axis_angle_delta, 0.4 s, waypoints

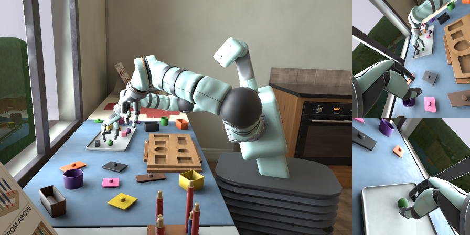R 691 122 838, 1 1 -100, 63 77 1, 21, tips 13 16 104, 13 63 105, 5 36 62. L 476 358 1001, 0 0 -100, -87 49 0, 13, tips 13 -22 104, 13 -57 105, 5 -37 62. Base. Camera 114 1103 1247, 26 -93 -26, -96 -28 5

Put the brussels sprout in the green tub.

right position: 0.0 -0.1 -1.2; gripper: 2.1; thumb: 0.0 0.0 0.0; index: 0.0 0.0 0.0; middle: 0.0 0.1 0.0
left position: 0.0 0.0 0.0; gripper: 1.2; thumb: 0.0 0.0 0.0; index: 0.0 0.1 0.0; middle: 0.0 0.1 -0.1
base: 0.0 0.0 0.0
